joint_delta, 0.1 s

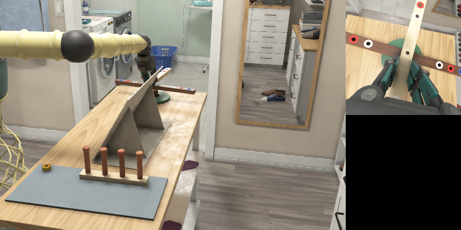R joints 91 11 79 82 92 54 1, 808 243 117, 15 41 -90, 94 -35 0, 30. Torso joints 698. Camera 891 -1576 715, 2 92 -40, 100 -1 1

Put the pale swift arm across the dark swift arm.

R498501499502497496502490
